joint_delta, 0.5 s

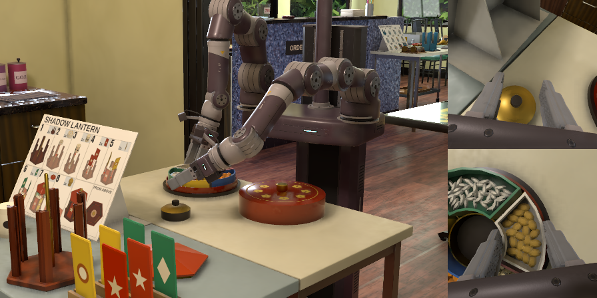R joints 0 13 39 125 -146 21 -4, 364 -231 56, 33 -19 -93, -50 -87 1, 58. L joints -6 72 5 51 -105 -54 -116, 665 -52 102, 26 -81 -53, -95 -30 0, 51. Torso joints 685. Base. Camera 1978 1005 583, -80 -55 -23, -57 82 0

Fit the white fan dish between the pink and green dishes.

R500483515492515492484520 L500505476520501500498500 T497
